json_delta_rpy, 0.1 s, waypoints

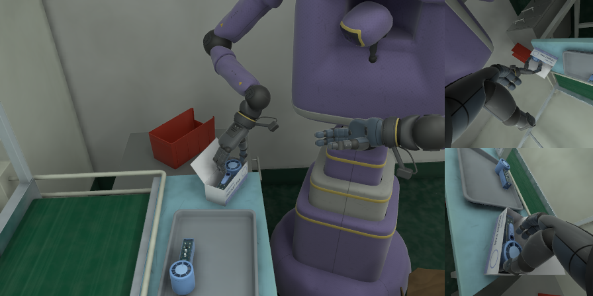R 341 -322 75, -2 -6 -100, 87 -50 1, 59, tips 17 4 106, 26 78 107, 7 78 107. L 438 -54 271, 48 -88 -3, 81 43 39, 67, tips 16 1 105, 26 -82 106, 7 -82 106. Camera 1163 27 761, -74 -34 -58, -39 92 -4

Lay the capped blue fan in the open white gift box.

{"right": {"position": {"x": 0.1, "y": -0.4, "z": 6.7}, "rotation": {"roll": 0.2, "pitch": -0.1, "yaw": -0.2}, "grip": 0.46, "thumb": {"thumb_x": 0.5, "thumb_y": 17.3, "thumb_z": -0.7}, "index": {"index_x": 0.0, "index_y": -10.3, "index_z": -0.5}, "middle": {"middle_x": 0.0, "middle_y": -4.8, "middle_z": 0.0}}, "left": {"position": {"x": 0.0, "y": 0.3, "z": -0.9}, "grip": 0.82, "thumb": {"thumb_x": -0.1, "thumb_y": 0.0, "thumb_z": 0.0}, "index": {"index_x": 0.0, "index_y": 0.9, "index_z": -0.1}, "middle": {"middle_x": 0.0, "middle_y": 0.1, "middle_z": -0.1}}}
